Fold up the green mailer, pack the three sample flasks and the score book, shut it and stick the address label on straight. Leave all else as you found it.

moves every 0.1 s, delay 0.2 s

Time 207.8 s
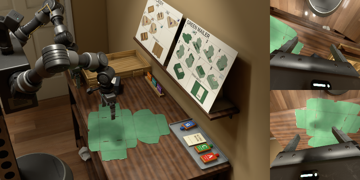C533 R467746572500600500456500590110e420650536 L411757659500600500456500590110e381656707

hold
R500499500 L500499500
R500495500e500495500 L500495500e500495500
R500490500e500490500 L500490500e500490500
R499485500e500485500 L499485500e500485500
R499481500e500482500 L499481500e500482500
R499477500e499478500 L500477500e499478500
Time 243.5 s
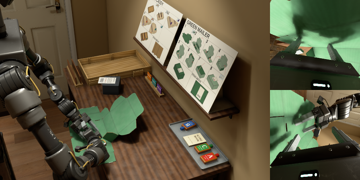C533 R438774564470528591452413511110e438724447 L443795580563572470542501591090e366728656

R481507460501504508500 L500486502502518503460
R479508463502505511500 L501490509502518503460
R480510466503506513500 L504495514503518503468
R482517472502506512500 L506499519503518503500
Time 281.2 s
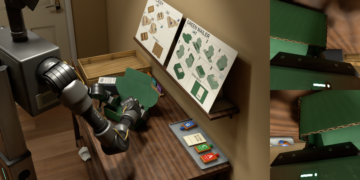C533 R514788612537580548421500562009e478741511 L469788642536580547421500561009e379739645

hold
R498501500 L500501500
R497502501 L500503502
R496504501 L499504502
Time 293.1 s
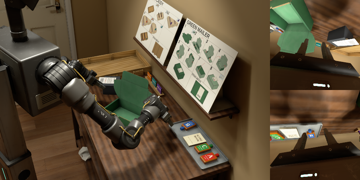C533 R551780590544584531443499582059e491731510 L455759655570569517468510594045e351748644

R511506501 L522497510500514495500
L515497506500510496500
L508498503
hold
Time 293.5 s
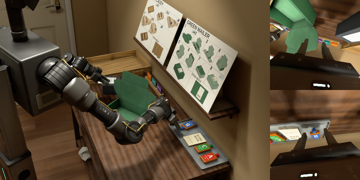C533 R557784591545585528447500585059e493730513 L464757659577564503488511599045e355744652

hold
hold
hold
R513502507
R528505514
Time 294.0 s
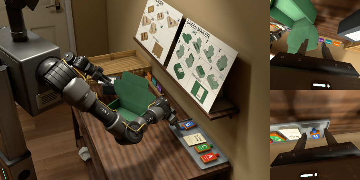C533 R557784591545585528447500585059e493730513 L465757660577564502489511599045e355744652

R539507520500501500500 L500500500
R541509521
R535511518
R525513513500500500500
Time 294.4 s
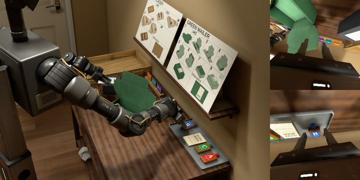C533 R570787598545585528448500585059e499723526 L465757659577564502488511599045e355744652

R515516507
R510515504
R505511502
hold
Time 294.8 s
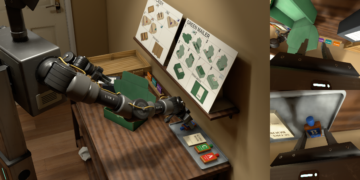C533 R579793602545585528448500585059e501716540 L464757659577564502488511599045e355744652

hold
R500499499500500500460
R500499499500500500460
R500500500500500500460
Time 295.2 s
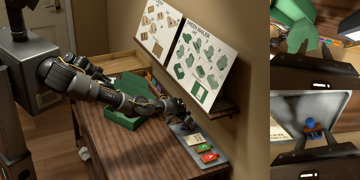C533 R579794602545585528448500585059e501715542 L464757659577564502489511599045e355744652

R499500500500500500460
R499501500500500500490
R500501500500501500490
R500501500500500500490
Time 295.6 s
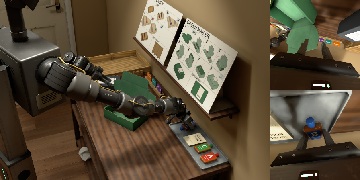C533 R579794602545585528448500585049e501716541 L464757659577564502489511599045e355744652

R500501500500500500500
hold
hold
hold
hold
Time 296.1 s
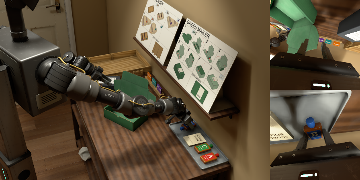C533 R579794602545585528448500585049e501716541 L464757659577564502489511599045e355744652

R493491497
R484482494
R471477487
R460479481
R454481477500499500500e485523450
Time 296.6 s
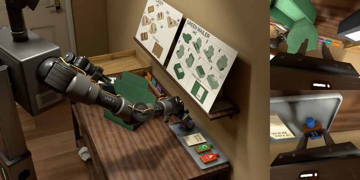C533 R573788600545585527448500585049e499722530 L465757660577564502489511599045e355744652

R452483478500497500500e484518457
R451484484500494500500e483515466
R449484489500490501500e483514475
R448484496500487501500
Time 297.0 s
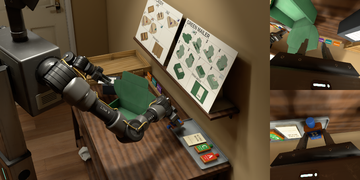C533 R553781591545585529445500583049e492730511 L465757659577564502489511599045e355744652

R448485501500485500500
R448488509500486500500
R449491517500489501500
R452495527499492501500
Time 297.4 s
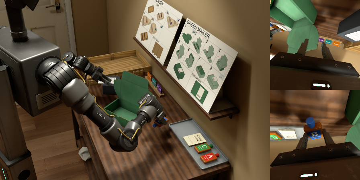C533 R530774592538584538429500570049e486735506 L465757659577564502489511599045e355744652

R455498533499495500500
R457499538500497500500
R459500537500498500500
R460500537500498500500
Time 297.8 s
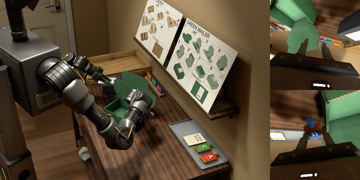C533 R511774605535585540424500565049e481740518 L465757660577564502489511599045e355744652

R460500537500498500500
R460500537
R460501537500498500500
R460501537
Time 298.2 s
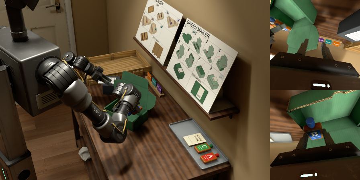C533 R495774620534585540423500564049e473742532 L465757659577564502488511599045e355744652

R462503536501498500500
R470517529501498501500
R481533520
R494540509
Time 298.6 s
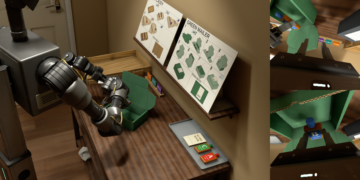C533 R482777633533585541422500562049e474740541 L464757660577564502488511599045e355744652

R500536502
R502528499
R500519498
R501509499
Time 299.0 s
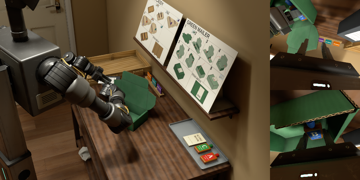C533 R480792636533585542421500562049e482734541 L465757659577564502488511599045e355744652

R500503499
hold
hold
hold
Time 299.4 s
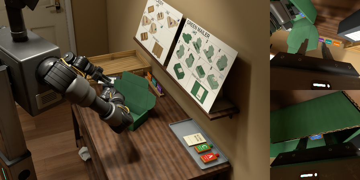C533 R481794635532585542421500562049e483734540 L464757659577564502489511599045e355744652

hold
R499501499
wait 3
R500501500500500500510
R500501500500500500506
hold
hold
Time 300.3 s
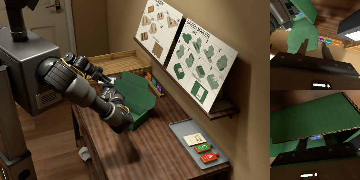C533 R480794635533585542421500561055e483734540 L464757659577564502489511599045e355744652

R499490500
R498474499
R498460496
R502453493
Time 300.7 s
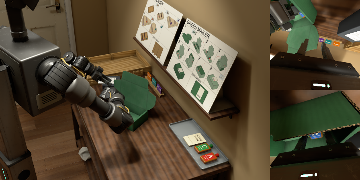C533 R480790635532585542421500561055e482735540 L465757660577564502489511599045e355744652

R511459485500502500500e463521503
R525476473499503500500e470519495
R536490462499503499500e475517482
R541497457499503499500e475518475
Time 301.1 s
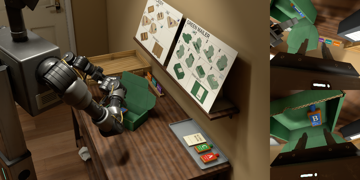C533 R486774627533585541422499563055e470743539 L464757660577564502489511599045e355744652

R541499456500504500503e471517478
R541498457500504500500e469514486
R541498457500504499500e468511495
R540498457499504499500e469508505
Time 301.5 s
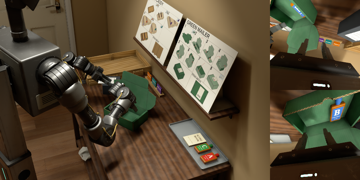C533 R501773612534585540425499566058e458749531 L465757659577564502489511599045e355744652

R541499456499504499500e472504514
R541498456500504499500e478500521
R541499456500505499500e487496523
R539500456499505500500e498495521
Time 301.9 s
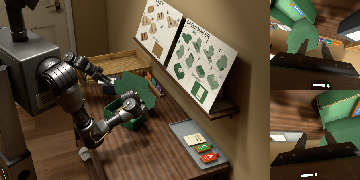C533 R517773594536585539428499569058e446751537 L464757659577564502489511599045e355744652

R539500457499506500500e511494511
R539502456499507499500e520495496
R540504454500508499500e526499483
R539506454500508499500e526501471
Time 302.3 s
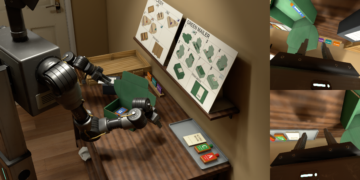C533 R535774575540585535434500575058e449749542 L464757660577564502489511599045e355744652

R538508455500509500500
R538509455500510500500
R537510456500510500500
R537510455500510499500
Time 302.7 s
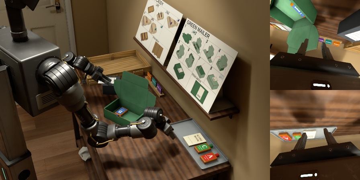C533 R551778556544585530444499583058e460749529 L464757659577564502489511599045e355744652

R536510456500510499500
R537510456500510499500
R534510459500509500500
R528508466500508500500
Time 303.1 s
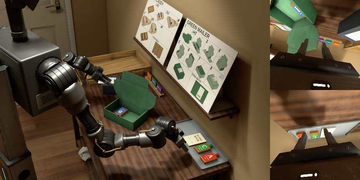C533 R566782538548585523456500590058e468747513 L464757659577564502489511599045e355744652

R520505476500506500500
R509502489
R502500497
hold
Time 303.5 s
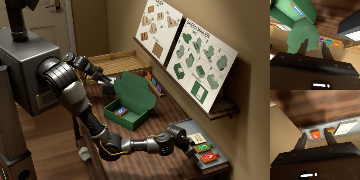C533 R573784529549585520462499593058e474743507 L465757659577564502489511599045e355744652

hold
hold
hold
R513503506
R528505511
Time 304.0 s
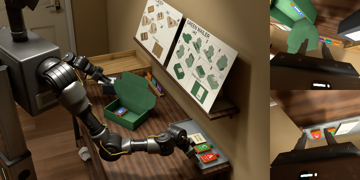C533 R573784530549585520462500593058e474743506 L465757659577564502489511599045e355744652

R540506514
R542508515499499499500
R535511512
R524513508
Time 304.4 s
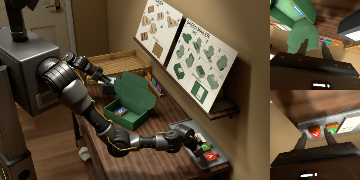C533 R587787535549585520462500592058e486735508 L465757659577564502488511599045e355744652

R514515504
R508514502
R504510501
hold
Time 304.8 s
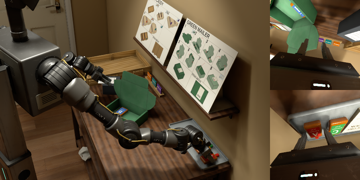C533 R594793537549585520461501592058e494729511 L464757659577564502489511599045e355744652

hold
R499499500500500500460
R499500501500500500460
R500500501500500500460
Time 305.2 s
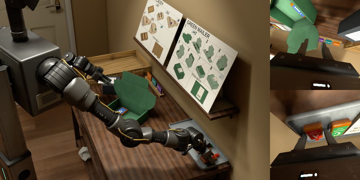C533 R594794537549585520462501592050e495728511 L464757659577564502489511599045e355744652

R500500501500500500490
R500500500500500500490
R500500500500500500490
hold
hold
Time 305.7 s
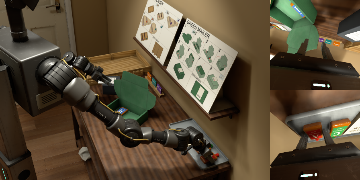C533 R595794537549585520462501592049e495728511 L464757659577564502489511599045e355744652

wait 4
R501500501
hold
hold
hold
R492489497
R482479494501500500500
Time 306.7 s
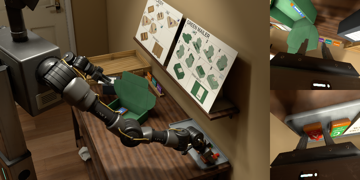C533 R595794538549585520462501592049e495728512 L464757659577564502489511599045e355744652

R468475488
R457477484
R449481488500499500500
R449484499500497500500
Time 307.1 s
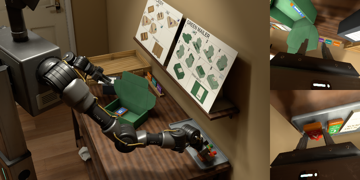C533 R583785534550584520462500592049e483738507 L465757659577564502489511599045e355744652

R455489518499494501500
R461492535499492501500
R465493545500491501500
R466494548500491500500
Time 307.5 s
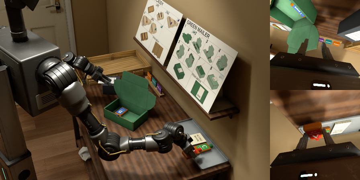C533 R564780539548585523455501589049e469746512 L464757659577564502489511599045e355744652

R467494548500491500500
R466494549500490500500
R467493548501490500500
R467493549501490500500
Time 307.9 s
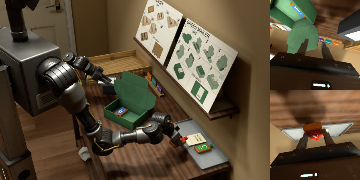C533 R551777559545585529444501583049e461749524 L465757659577564502489511599045e355744652

R467494548500491501500
R466494548500491501500
R464495546500492500500
R462496545500492500500
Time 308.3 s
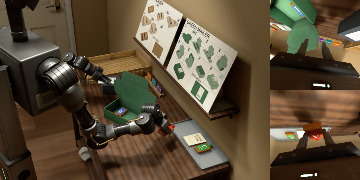C533 R539775576540585534435501576049e453750535 L465757659577564502489511599045e355744652

R461498542500493500500
R459499542501494500500
R458500539501494500500
R456500538501495500500
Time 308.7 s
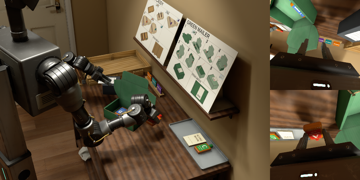C533 R523774594537585538427501569049e448751534 L464757659577564502489511599045e355744652

R456501538501495500500
R457504537500496500500
R466516531500496500500
R476531523
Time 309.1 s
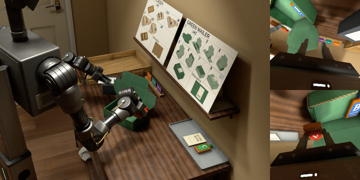C533 R505774610534585541423501564049e451752528 L464757659577564502489511599045e355744652

R488540512501498501500
R497540504501499501500
R501531500
R502521499
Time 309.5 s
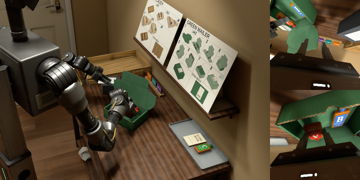C533 R496786618533585541421501561049e465748520 L465757660577564502488511599045e355744652

R502510499
hold
hold
hold
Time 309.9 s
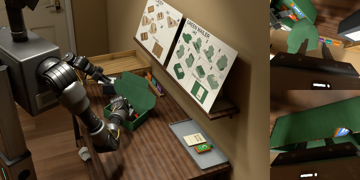C533 R497794618533585542421500561049e468747519 L464757660577564502489511599045e355744652

R500500500500500500510
R500500500500500500506
hold
hold
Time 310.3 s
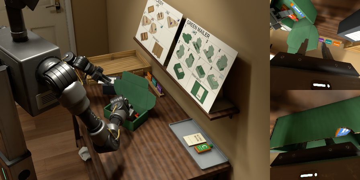C533 R497794618533585542421500561059e467747519 L464757659577564502489511599045e355744652

R500498500
R499484499
R498468498
R500455496
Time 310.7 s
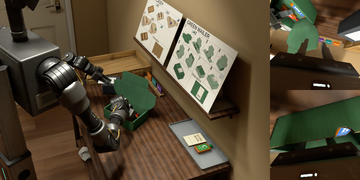C533 R497792618533585542421500561055e467747519 L465757659577564502489511599045e355744652

R505452492500501500500
R520465481500503500500
R533483470499505500503
R541495463499505500500
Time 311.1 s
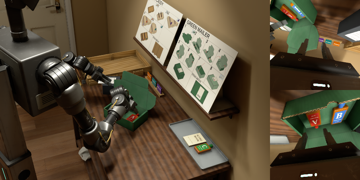C533 R500774614533584542422500562055e451752528 L464757660577564502489511599045e355744652

R544498461499505500500
R544499461499506500500
R543498463500506499500e509495511
R543498462500506499500
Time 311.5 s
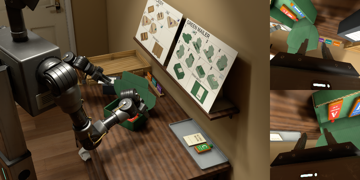C533 R519773597536585539427500568058e445752535 L465757659577564502489511599045e355744652

R542500462500507500500
R541502462499508500500
R541505460499510500500
R540507459500511500500
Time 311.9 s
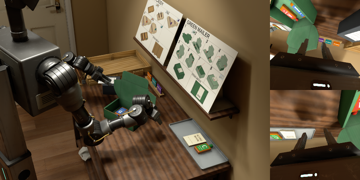C533 R534773584539585536433500574058e452750536 L465757659577564502489511599045e355744652

R539509459500512500500
R538511459500513499500
R537513459500514499500
R535514459500514500500
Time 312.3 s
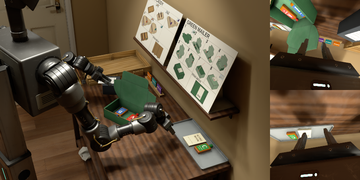C533 R550777567545585529446500584058e462749523 L464757659577564502489511599045e355744652

R535513460500514500500
R530511466500512499500
R522508474499509499500
R511504486
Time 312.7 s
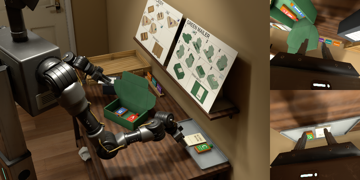C533 R564782551549585520463500593058e469746510 L465757659577564502489511599045e355744652

R503501496
R500500500
hold
hold
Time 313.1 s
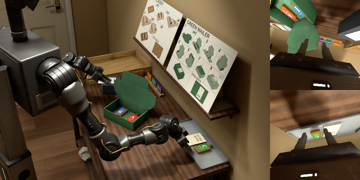C533 R567783548550585517466501594058e471745508 L464757659577564502489511599045e355744652

R514503504
R529505509
R542506513501499500500
R544508513501498500500
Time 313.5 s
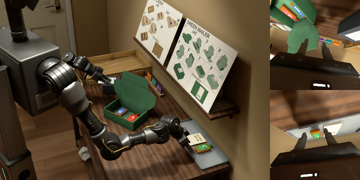C533 R573785550550585517466501594058e476742509 L464757659577564502489511599045e355744652

R538511511
R526514508500499500500
R515515505
R509514504
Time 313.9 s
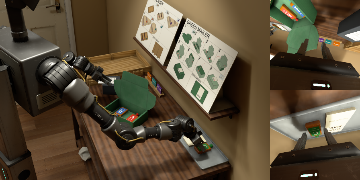C533 R588790554549585519464500593058e490732515 L465757660577564502488511599045e355744652

R505510502
hold
hold
R499499500500500500460
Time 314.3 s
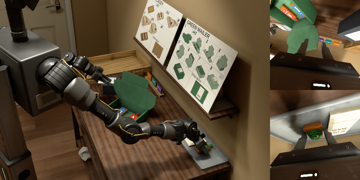C533 R591794555550585519464500593058e493730518 L465757659577564502489511599045e355744652

R499499500500500500460
R500500500500500500460
R500500501500500500490
R500500500500500500490
